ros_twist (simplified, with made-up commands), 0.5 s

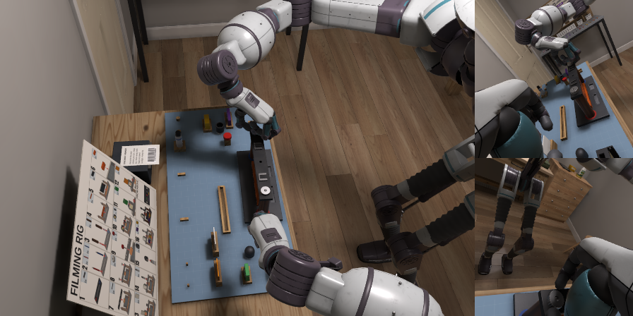R 644 -106 133, 0 1 -100, -81 59 0, 18, tips 24 31 133, 25 85 135, 9 54 92. L 689 288 189, 5 -20 -98, -21 96 -20, 18, tips 24 -31 133, 26 -85 135, 9 -54 93. Base. Camera 828 760 1167, -9 -60 -79, -99 13 1

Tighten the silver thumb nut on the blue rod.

right_twist: {linear: {x: -0.001, y: 0.000, z: 0.000}, angular: {x: 0.00, y: 0.00, z: 0.01}}
right_gripper: {position: 0.009}
right_thumb: {thumb_x: 0.000, thumb_y: 0.007, thumb_z: 0.000}
right_index: {index_x: 0.004, index_y: -0.014, index_z: 0.000}
right_middle: {middle_x: 0.000, middle_y: 0.000, middle_z: 0.000}
left_twist: {linear: {x: 0.000, y: 0.000, z: 0.000}, angular: {x: 0.00, y: 0.00, z: 0.00}}
left_gripper: {position: 0.019}
left_thumb: {thumb_x: 0.000, thumb_y: 0.000, thumb_z: 0.000}
left_index: {index_x: 0.000, index_y: 0.000, index_z: 0.000}
left_middle: {middle_x: 0.000, middle_y: 0.000, middle_z: 0.000}
cmd_vel: {linear: {x: 0.000, y: 0.000}, angular: {z: 0.000}}
